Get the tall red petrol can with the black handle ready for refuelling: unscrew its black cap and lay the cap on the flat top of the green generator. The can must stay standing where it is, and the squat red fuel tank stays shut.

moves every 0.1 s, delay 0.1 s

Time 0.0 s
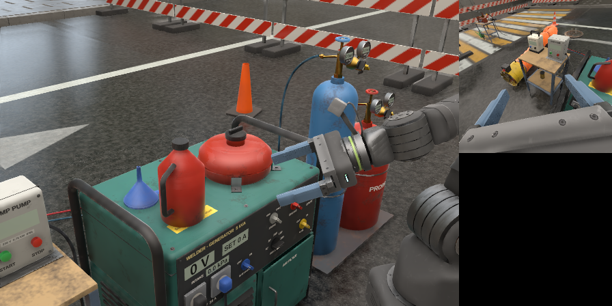C527 R524599429408540505500488599110

hold
R497499504496504500500
R492497509489509499500
R483493517479517499500
R476490526470525500500
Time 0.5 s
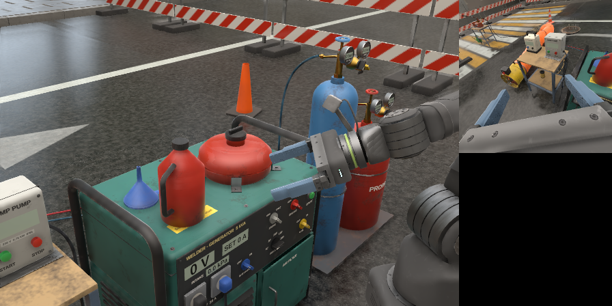C527 R522598431409541509509499600110

R472489533464531501500
R471489537461534503500
R471490540460536505500
R472493541461537506500
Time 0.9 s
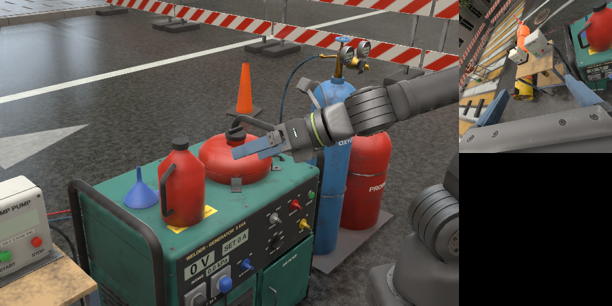C527 R509594447417550527553553566110

R473494542462537508500
R474495543462538509500
R476497543464538510500
R476499544464539511500
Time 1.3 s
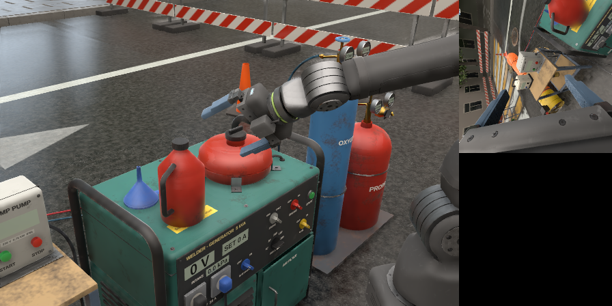C527 R499592463428558538564577504110

R478501544465540512500
R480502544467540513500
R481503544468540514500
R481505545468541514500
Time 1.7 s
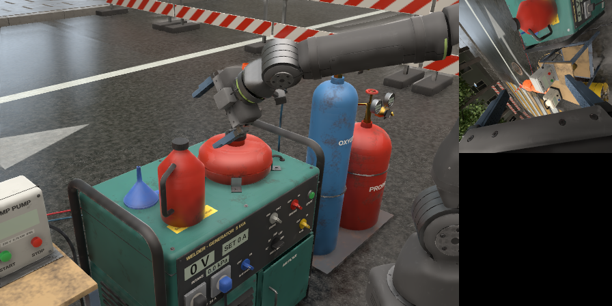C527 R490592481441567544532570436110

R483507544470542514500
R483508544470543515500
R485508543472543515500
R486510543472544514500
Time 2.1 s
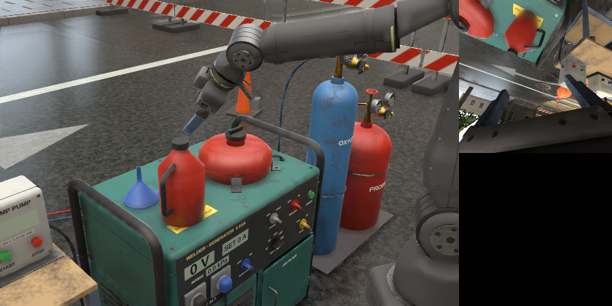C527 R481596502455578544462528412110

R487511540473544514500
R487513541473545514500
R488514540475546513500
R490514537476546512500
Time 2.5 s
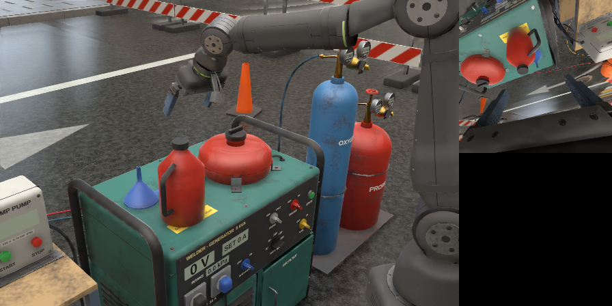C527 R476601519466587537413487452110

R490515535477547511500
R491516534478548510500
R492517531479548508500
R493517529479548507500
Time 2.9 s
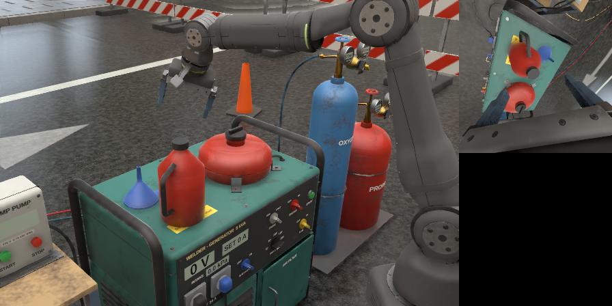C527 R473607532475593528406470515110

R493519527480550505500
R494519524481551503500
R494519520483552501500
R496518517484552498500
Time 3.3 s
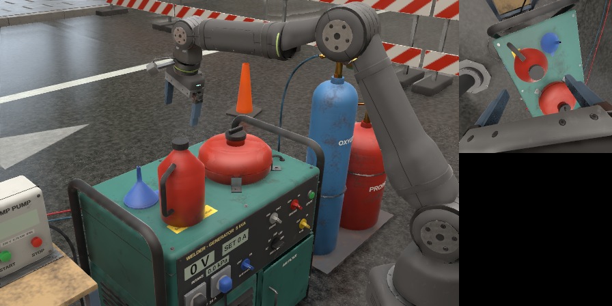C527 R470614543486598514444480580110

R497517511487547496500
R498514507490541495500
R498509503494530496500
R499507503497520497500
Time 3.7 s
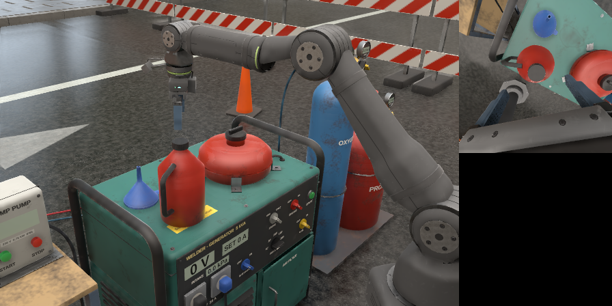C527 R469621547497600502504498600110

R500503500498511498500
hold
R500500500
hold
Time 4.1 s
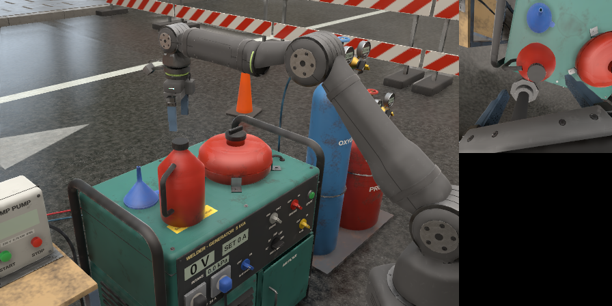C527 R469622547500600500517500598110

R500500500500500500487
R500507501
R500518502500500500471
R500530502
R501535501500499500462
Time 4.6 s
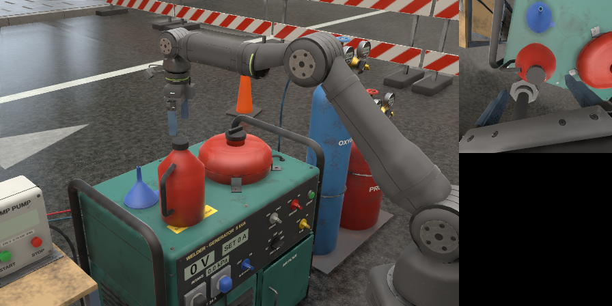C527 R469629548500600500518500598110

R501532501
R500524501501500500460
R499515500
R500508500500500500475
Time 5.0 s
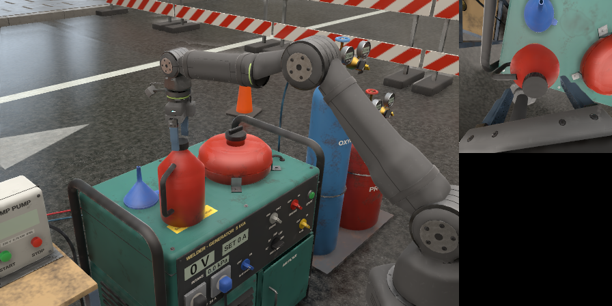C527 R469640548500600500517500598071

hold
hold
R500500499500500500460
R500500500500500500460
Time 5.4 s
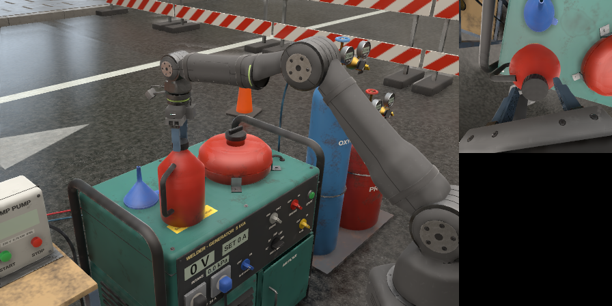C527 R469641548500600500517500599057

R500500500500500500460
R500500500500500500490
R500500500500500500490
R500504500500500500490
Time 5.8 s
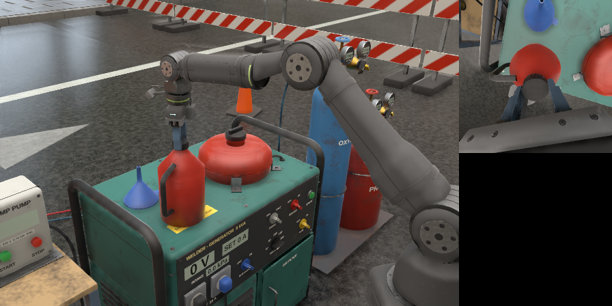C527 R469641548500600500517500599047

R500510500
R500516500
R501521500
R501523499
hold
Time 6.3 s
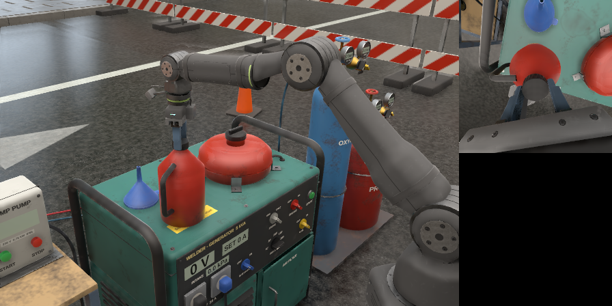C527 R469641548500600500517500599047

hold
R501526499
R501528499
R501528499500498500500
R501528499500495500500
R501528499500491499500
R501528499500487499500
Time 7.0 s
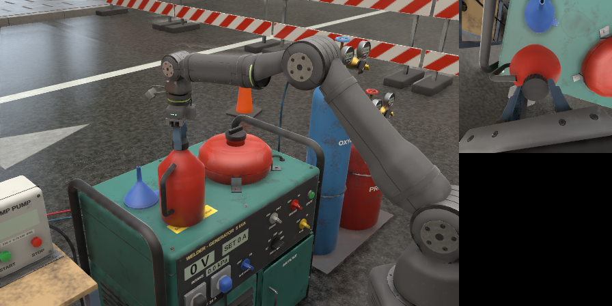C527 R469641548499600501516500599047

R501528499499482498500
R501528499499478498500
R501528499500476498500
R501528499500477498500
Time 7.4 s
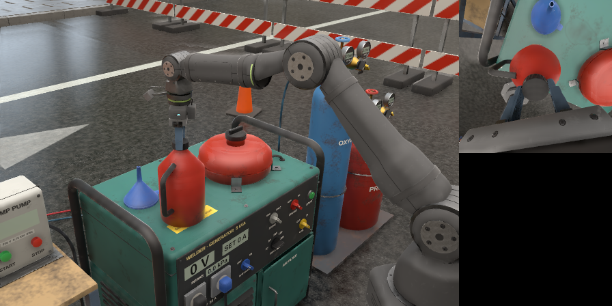C527 R469641548498600500498500600047

R501528499500483498500
hold
hold
hold
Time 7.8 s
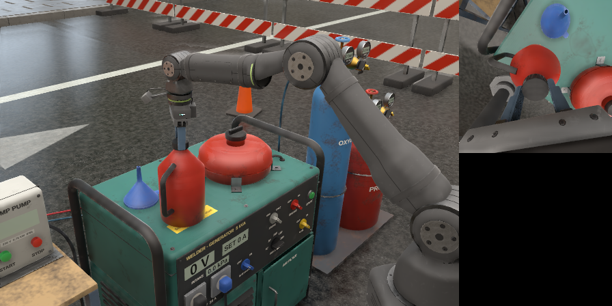C527 R469641548498600500478499598047

R501528499500488498500
R501526499500475498500
R501523499500460497500
R501520500501449497500
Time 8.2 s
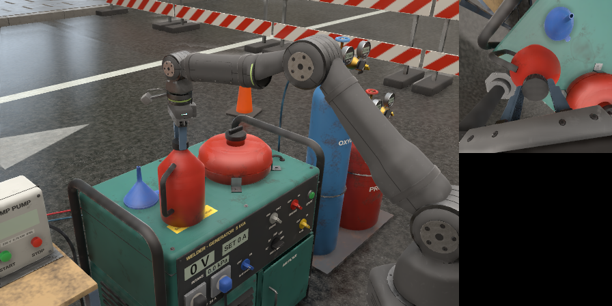C527 R469641548498600500463499593047

R501516500501443498500
R500512500501443498500
R500509500501442498500
R500507500502442498500
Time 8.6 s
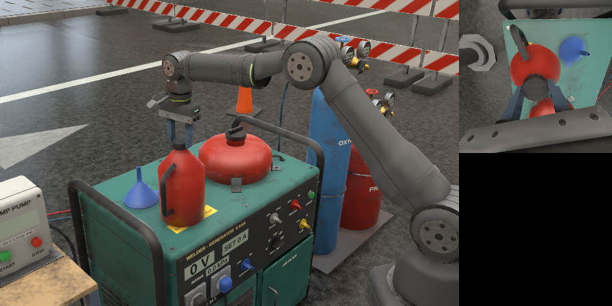C527 R469640548498600499405499531047

R500506500502443498500
R500505500502443499500
R500505500501441499500
R500505500502441499500
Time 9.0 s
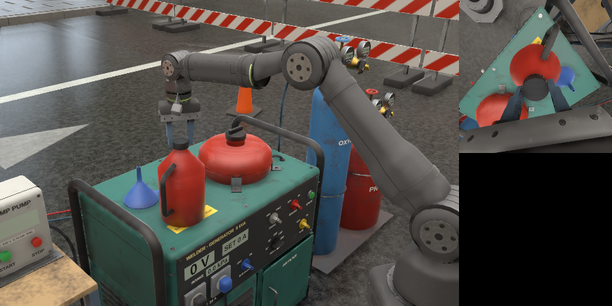C527 R469640548499600499412499452047

R500505500502441499500
R500505500502443499500
R501505500502442499500
R501505500501442500500
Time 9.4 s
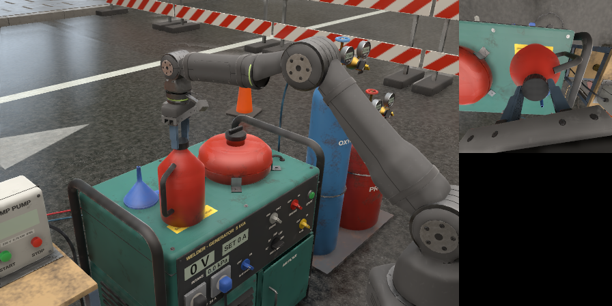C527 R469640548500600499478499403047

R501505500501443500500
R500505500501443500500
R500505500501442500500
R500505500501443500500
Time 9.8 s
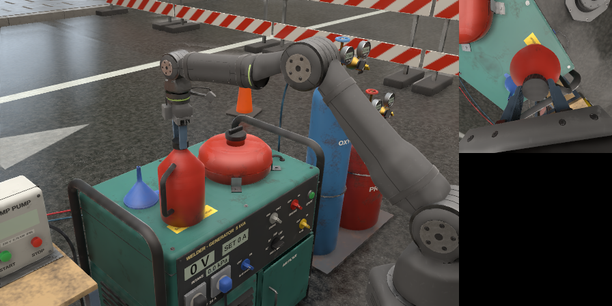C527 R469640548500600499548499412047

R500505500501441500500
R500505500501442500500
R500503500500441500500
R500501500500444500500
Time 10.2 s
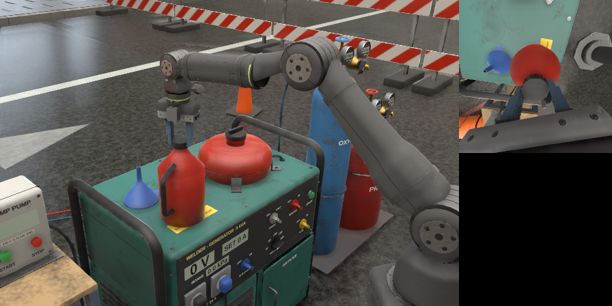C527 R469640548500600500599500485047

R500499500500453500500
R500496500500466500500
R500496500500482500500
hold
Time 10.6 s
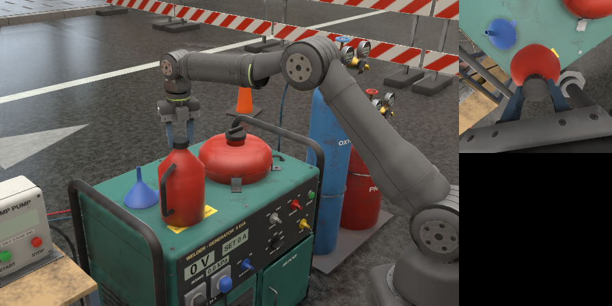C527 R469639548500600500591500541047

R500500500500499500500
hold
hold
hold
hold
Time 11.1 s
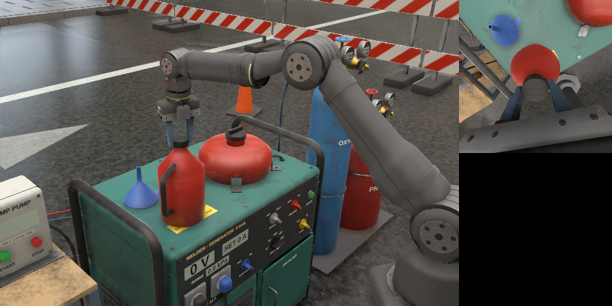C527 R469639548500600500589500546048

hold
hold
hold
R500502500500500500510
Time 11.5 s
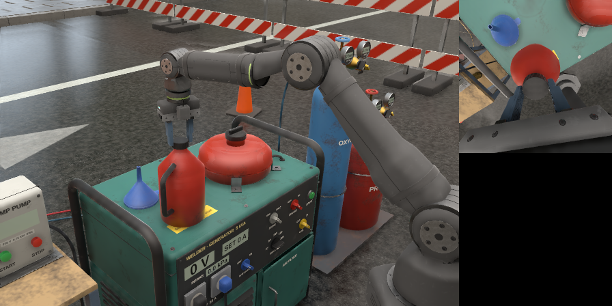C527 R469639548500600500589500546047

R500503500500500500490
R500503500500500500490
R500503500500500500490
R500499500500500500460
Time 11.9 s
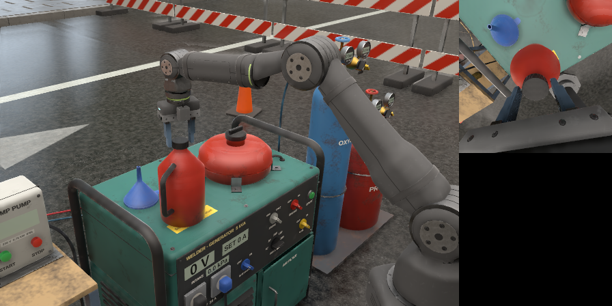C527 R469640548500600500589500546054

R500497500500500500460
R500497500500500500490
R500498500500500500490
R500500500500500500490
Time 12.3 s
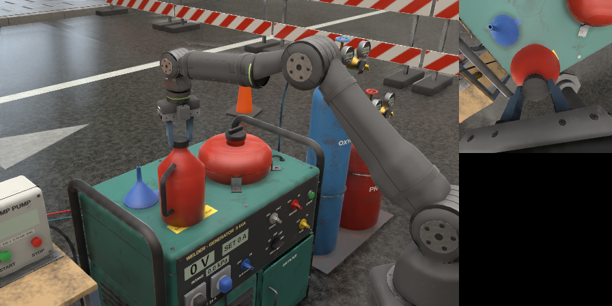C527 R469639548500600500589500546047

hold
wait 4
R501491501
R502482501501502501500
R504476502503508505500
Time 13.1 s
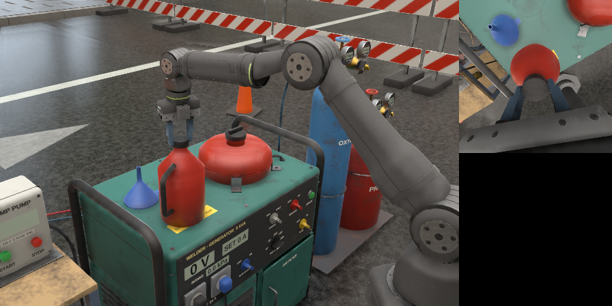C527 R469636548500600500589500546047

R507478503506515509500
R510482504508521513500
R512489505508523515500
R513496506507524516500
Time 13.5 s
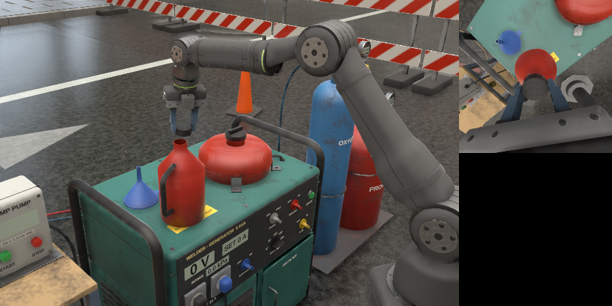C527 R472628549487599510597510524047

R515499506506525517500
R517503505503526516500
R519506505500526514500
R521510505497527512500
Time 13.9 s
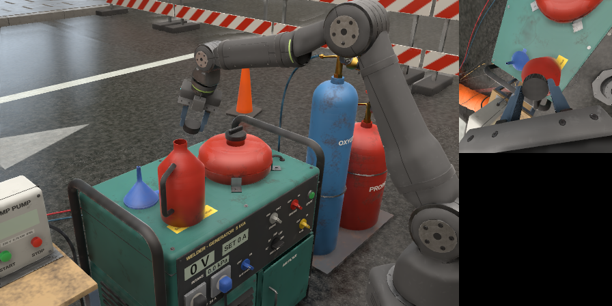C527 R478628552473593523595530493047

R524513505495528510500
R524517505493529508500
R524520504492528508500
R524524505491528508500
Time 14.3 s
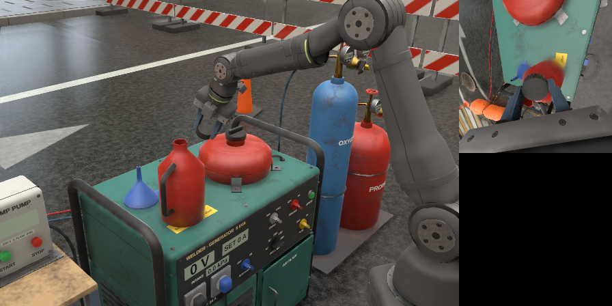C527 R488635554470591530576542450047

R525528504491528507500
R524534503489528504500
R524538502487528501500
R521542501485525496500
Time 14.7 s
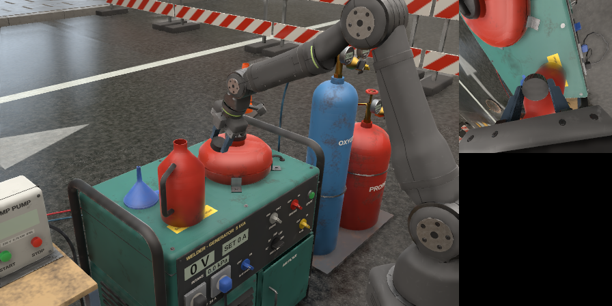C527 R498645555473592529549539422047

R521547500483524492500
R518552500482521490500
R515557499483517489500
R511559499488511491500
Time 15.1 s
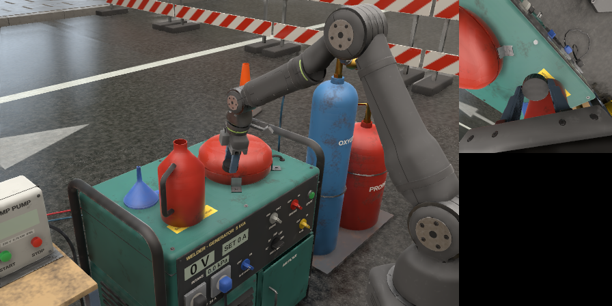C527 R506665556489599513521515403047

R507558499493507494500
R504551499496503497500
R501543500
R500529500500500500500
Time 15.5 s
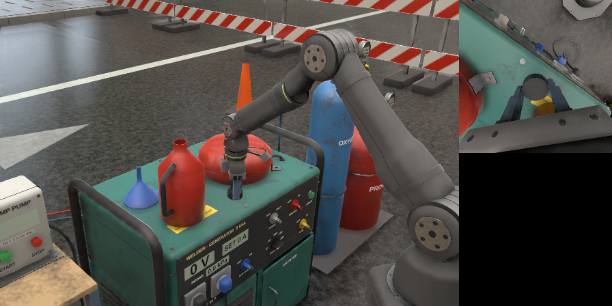C527 R510689555500600500510500400047

R500520500
R500513500
R500511500
R500507500
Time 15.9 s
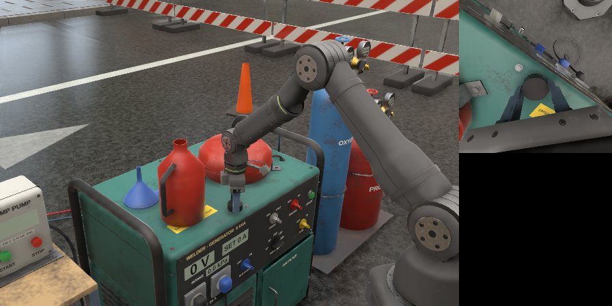C527 R510698555500600500510500400047

hold
hold
R500500500
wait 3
R500500500500500500521
hold
hold
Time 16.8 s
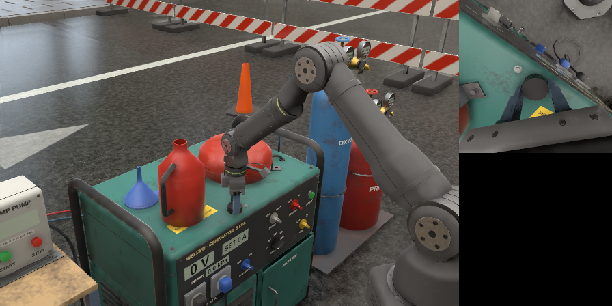C527 R510700555500600500510500400047

hold
hold
hold
R500496500
R500487500
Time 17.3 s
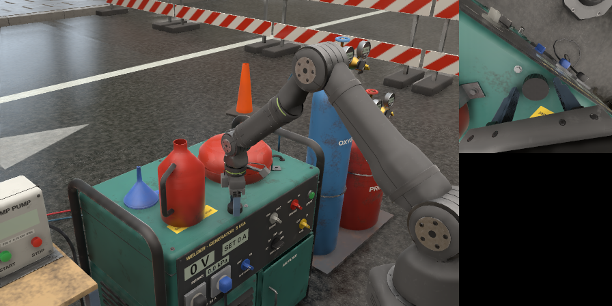C527 R510700555500600500510500400068

R499475500502500502509
R500462499507500506500
R501452498511500509526
R504449495513500511500
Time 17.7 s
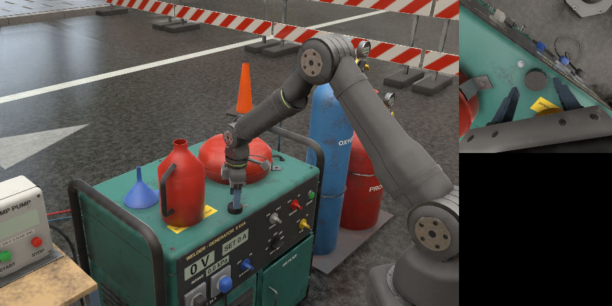C527 R510690555496600504510505401068

R507450491514500512540
R510456488514500513525
R511462486514500512500
R511473488513500511500
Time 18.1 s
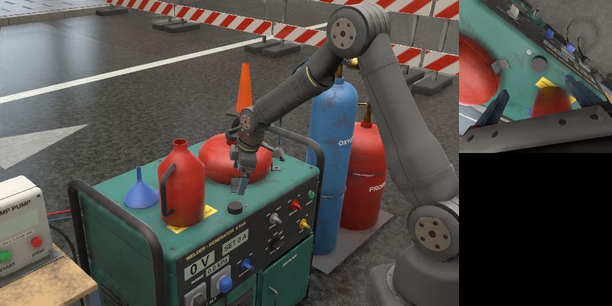C527 R512670552479595524507526404110

R508482490510500508500
R504492495505500504500
hold
hold
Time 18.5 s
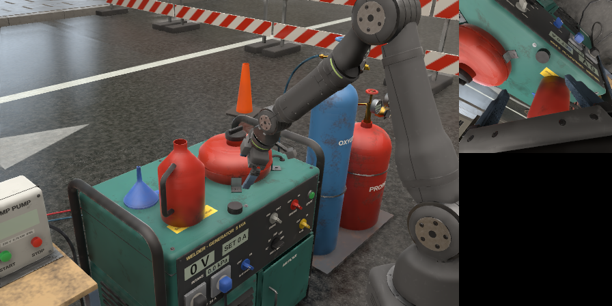C527 R516661548469587537503540408110

hold
hold
hold
hold
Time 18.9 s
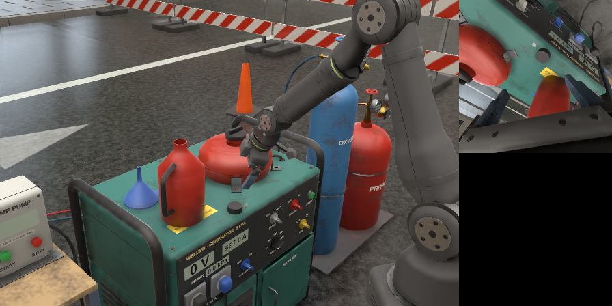C527 R516661548469587537503540408110

hold
hold
hold
